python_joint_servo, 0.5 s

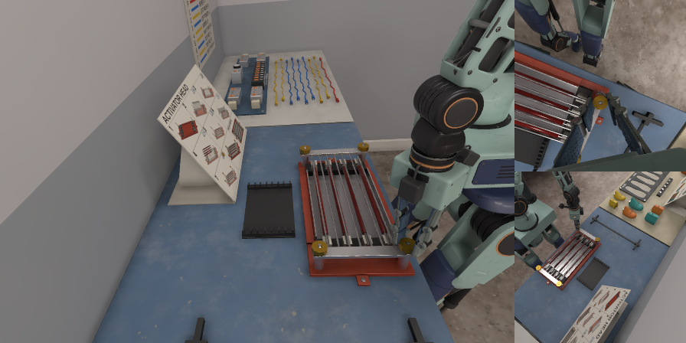R joints -84 27 -34 143 47 21 149, 208 228 86, -1 0 -100, -61 79 1, 29. Torso joints 403. Base. Camera 446 658 564, 8 -81 -57, -100 -4 -8
arm.servo_j([-1.458, 0.477, -0.601, 2.489, 0.827, 0.374, 2.604])
arm.gripper.move(0.029)
torso.move(0.403)
base.move(0.000, 0.000, 0.000)

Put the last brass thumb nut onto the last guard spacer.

arm.servo_j([-1.548, 0.516, -0.695, 2.482, 0.920, 0.409, 2.805])
arm.gripper.move(0.020)
